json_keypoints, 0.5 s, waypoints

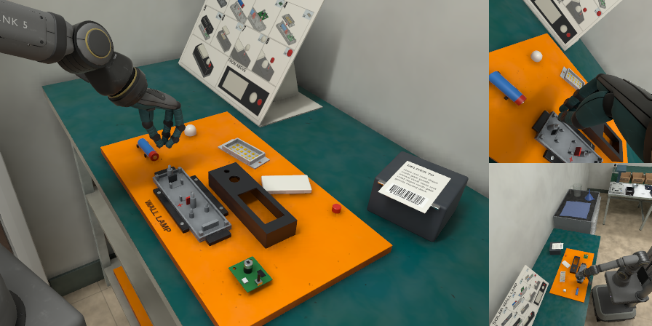R 441 7 90, -2 -4 -100, 94 -35 0, 0, tips 13 32 105, 18 43 106, 3 45 105. Camera 11 -481 499, 66 48 -58, 60 -80 3
{"arm": {"points": [443.1, 12.1, 210.3, 431.7, 10.6, 90.5, 450.4, 3.7, 90.4], "thumb": [12.7, 32.4, 104.5], "index": [17.7, 43.0, 105.7], "middle": [3.5, 44.9, 105.3]}}

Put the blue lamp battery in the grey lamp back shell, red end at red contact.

{"arm": {"points": [450.5, 36.4, 210.3, 430.6, 37.5, 90.5, 465.5, 24.7, 90.4], "thumb": [12.3, 20.6, 104.5], "index": [18.6, 58.3, 106.3], "middle": [3.5, 58.0, 105.3]}}
